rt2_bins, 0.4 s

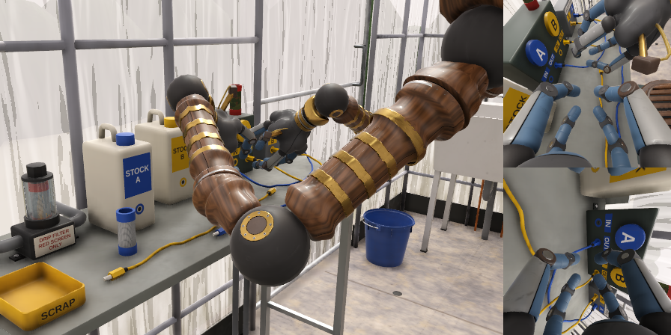R 672 14 109, 78 -4 -63, 41 -73 56, 45, tips 0 -32 179, 32 0 179, 0 32 179, -32 0 179. L 644 174 136, 21 -73 -66, -70 -58 42, 43, tips 0 31 179, 31 0 179, 0 -31 179, -31 0 178. Base. Camera -87 1067 462, 57 -77 -29, -80 -60 2

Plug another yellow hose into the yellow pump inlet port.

0 117 127 122 131 183 142 197 128 128 128 128 128 128 128 128 128 128 128 128 114 124 116 161 92 98 199 128 128 128 128 128 128 128 128 128 128 128 128 128 128 128
